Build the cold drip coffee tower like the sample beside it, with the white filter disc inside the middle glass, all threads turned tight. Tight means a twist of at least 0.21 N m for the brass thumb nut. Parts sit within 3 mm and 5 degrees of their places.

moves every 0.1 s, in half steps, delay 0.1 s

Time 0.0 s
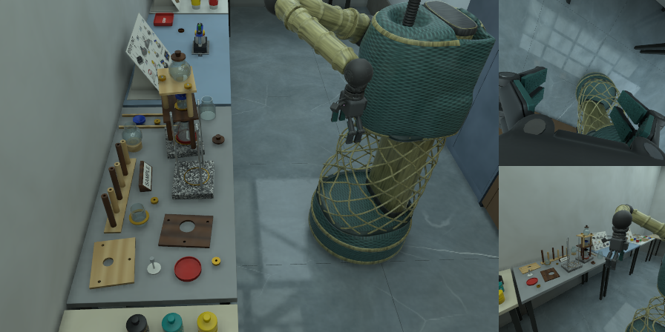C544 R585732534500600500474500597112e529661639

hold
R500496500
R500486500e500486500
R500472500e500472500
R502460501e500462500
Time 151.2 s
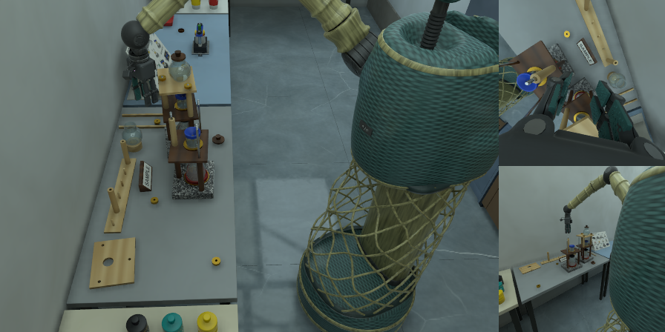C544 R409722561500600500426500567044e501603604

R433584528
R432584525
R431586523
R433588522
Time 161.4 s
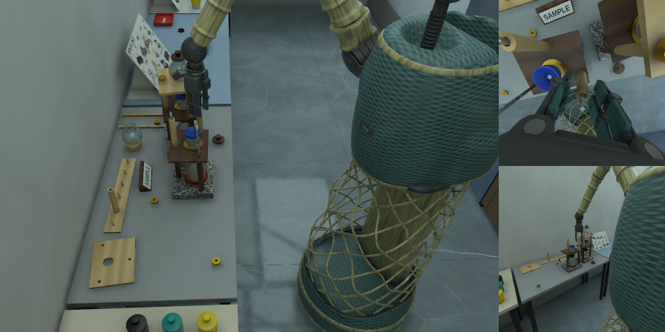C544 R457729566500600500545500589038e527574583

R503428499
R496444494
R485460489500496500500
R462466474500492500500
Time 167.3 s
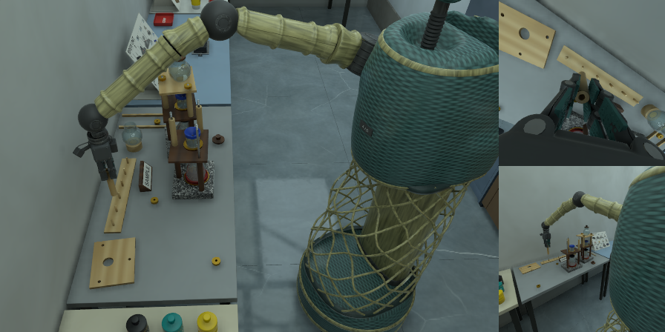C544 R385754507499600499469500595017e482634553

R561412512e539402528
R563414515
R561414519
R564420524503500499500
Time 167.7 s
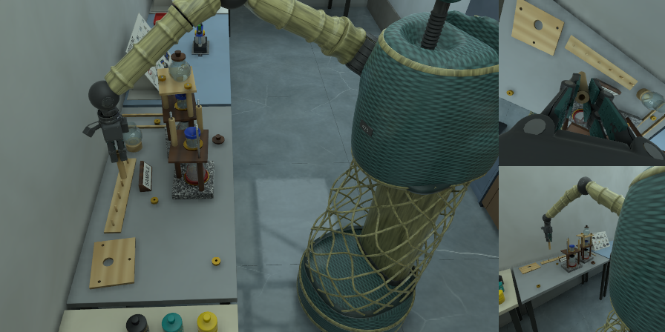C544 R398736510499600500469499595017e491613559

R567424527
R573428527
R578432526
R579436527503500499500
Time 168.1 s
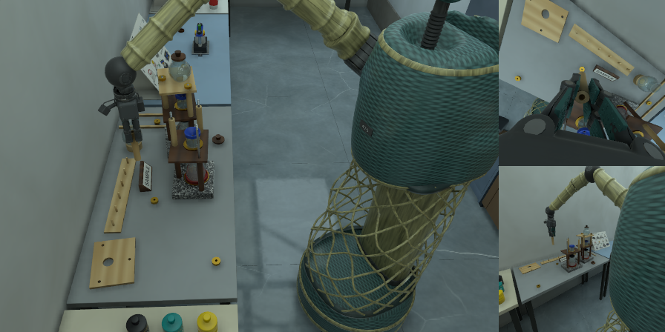C544 R413720516498600501469499595017e504595566

R582438526e564432535
R585440525e566436537
R585440523e571438535
R585440523503500499500e572442531
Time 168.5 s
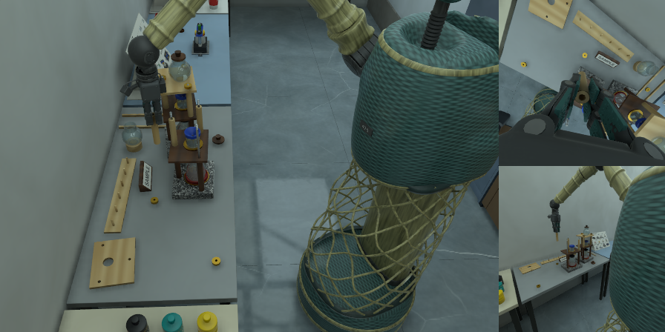C544 R431706521498600502469498595017e519580573

R585442523
R583444522
R579450523
R564464518
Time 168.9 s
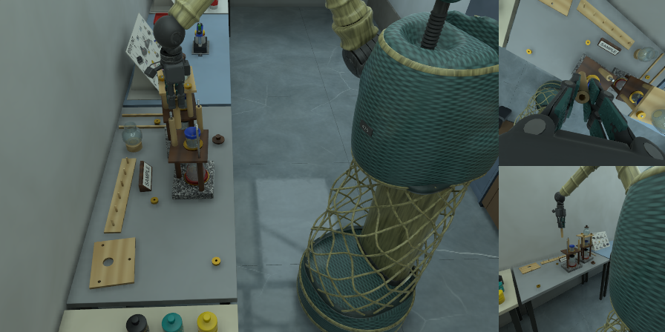C544 R449694526498600502469497595017e536568580

R545480511
R522492503
hold
hold
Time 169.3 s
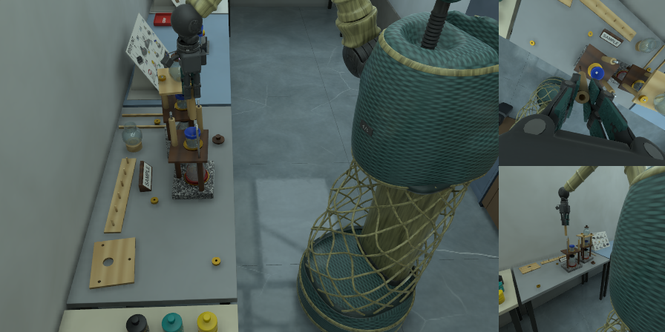C544 R457690529498600503469497595017e541566582

hold
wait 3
R501498498
hold
hold
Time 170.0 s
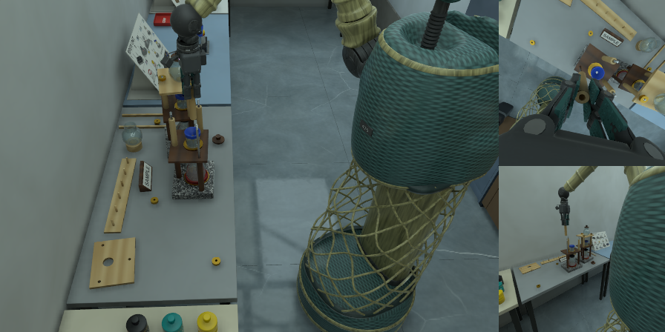C544 R457690528499600503469497595017e541566582

hold
R508516503
R514530507
R513534506
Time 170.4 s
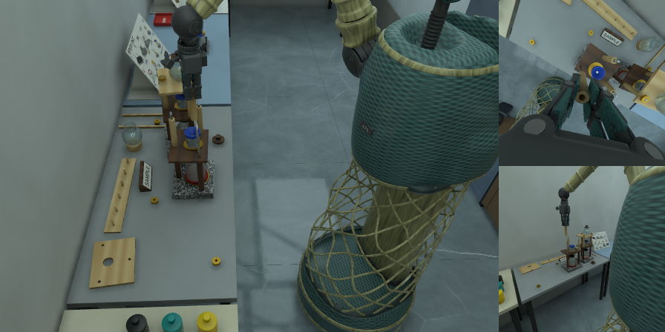C544 R459694529499600503469497595017e541566582

R506530502
R503528499
R501526496
R501526498e483510494
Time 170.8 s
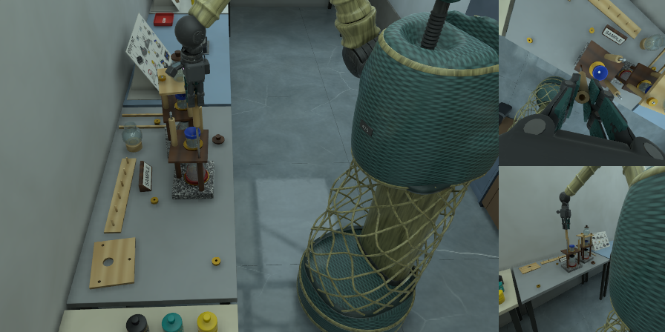C544 R459700529499600503469497595017e538567580

R501526498e482510496
R501516498e489506501
Re495504502
hold
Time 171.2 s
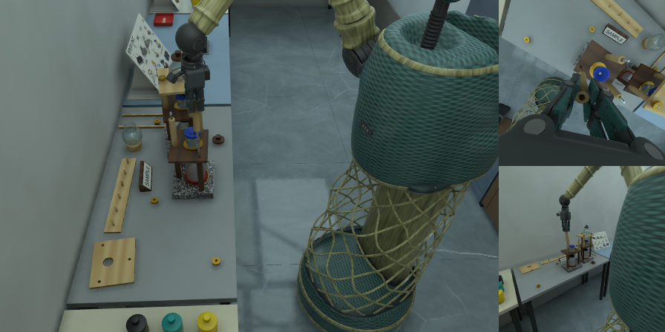C544 R459703529499600503469496595017e536568579

hold
R499520502496500499500
R500542506494500498500
R498560506
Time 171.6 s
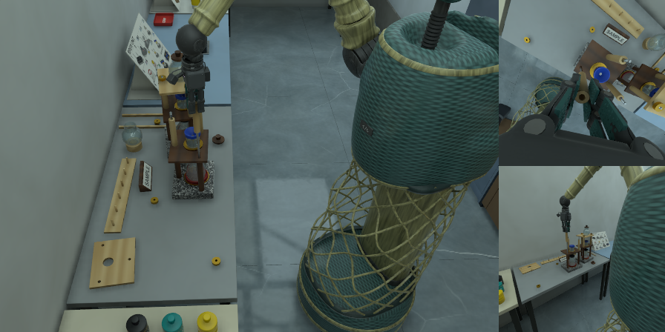C544 R459708530499600501469498595017e533570580

R499568502498500499500
R501580498e453530482
R501590498
R500582500
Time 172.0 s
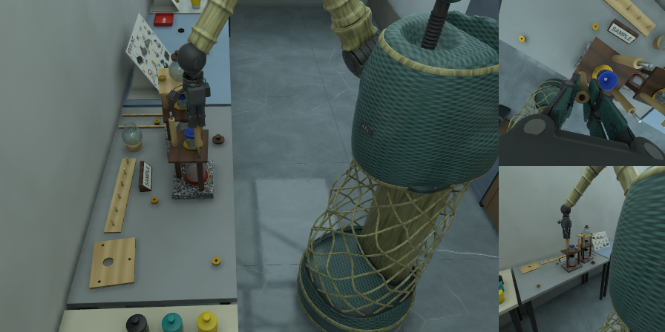C544 R459727530500600500469499595017e523577576

R500560500
R501536498
R501520498
hold
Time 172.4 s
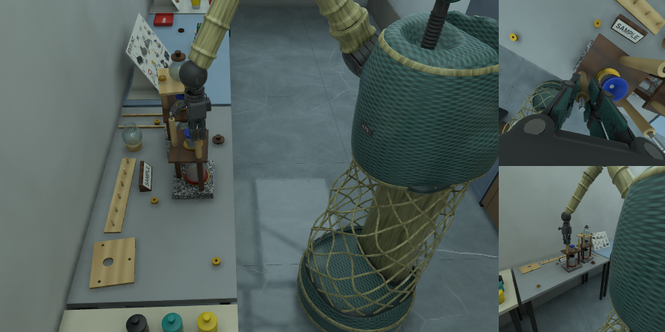C544 R459735530499600500469499595017e518581572

R500502500
hold
hold
R500500500500500500521
hold
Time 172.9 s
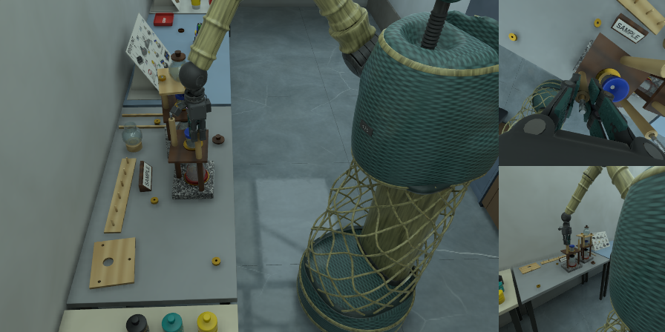C544 R459735530499600500469499595017e518581572

hold
hold
hold
hold
R500470500
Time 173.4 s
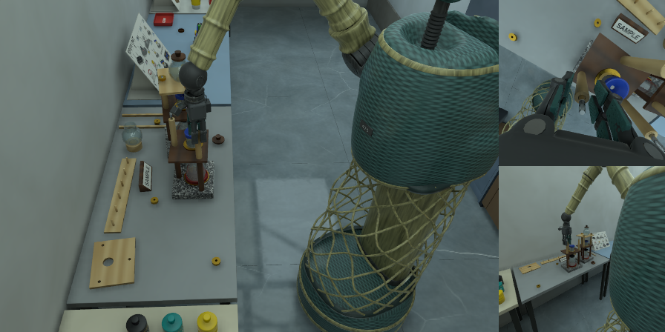C544 R459735530499600500469500595038e518581572

R502440501
R504422499
R503424497
R494436487500502500500
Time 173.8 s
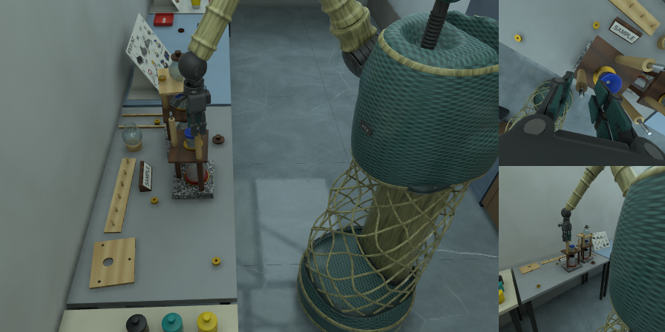C544 R459722530499600500469500595038e527574577

R485454476501506498540e514492503
R471474448501518496540
R458494424502528494540
R449512407501536492500
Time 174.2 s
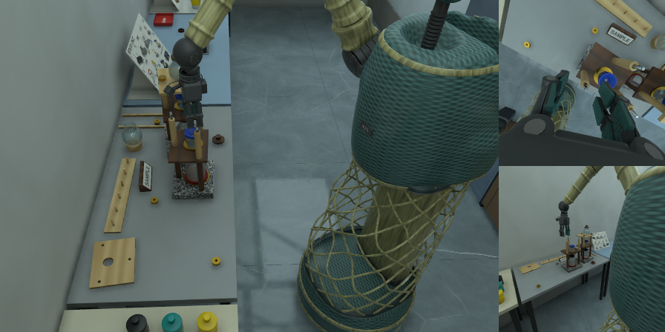C544 R455714523501600501478500598078e526575570

R446524403499542489500
R446534410499546489500
R448540412499548491500
R449548415497550490500e446566429
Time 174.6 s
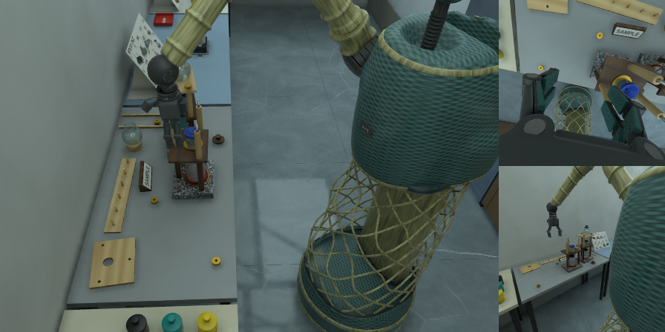C544 R441720500510600499515499599084e515587550

R447554419497552490500e444572441
R447564427494552492500e446578448
R449572434492552491500
R450578441492554491500
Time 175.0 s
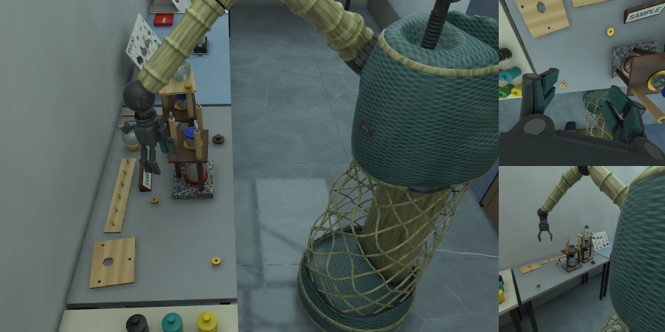C544 R430734484516598492551499586084e503604538

R451582445492554493500
R452588448491554495500
R453590452489552494500
R455590451489550496500
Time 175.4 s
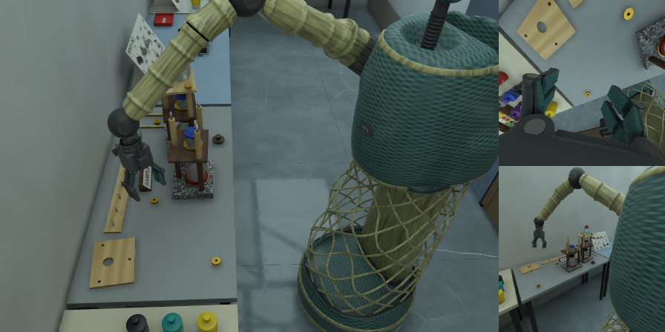C544 R421750473517597481577499563084e494623530

R455588451490548499500
R456586449490546499500
R452586448490542499500
R450586449492536499500
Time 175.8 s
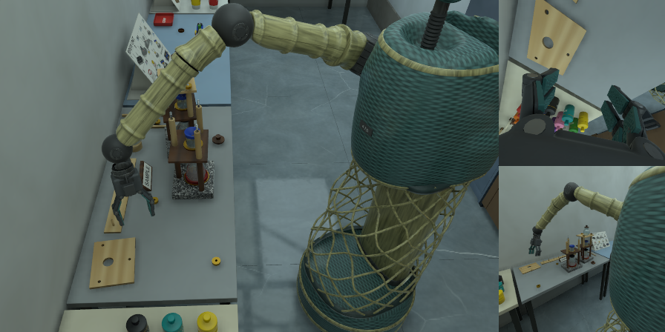C544 R412768462512595470594499533084e487643524

R450588455494528500500
R456594462495516502500
R465596471
R479586482
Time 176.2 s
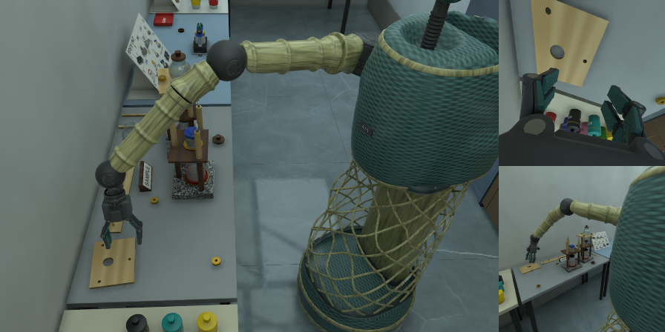C544 R402788452507593465599499517084e484668518

R488570492
R494538500
hold
hold
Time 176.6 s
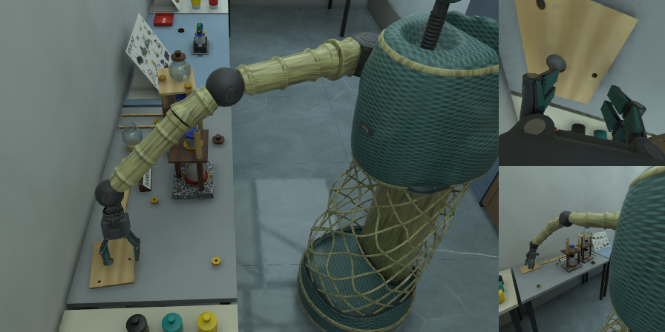C544 R399800450507593465599500517084e484679518

hold
hold
hold
R499500502
hold
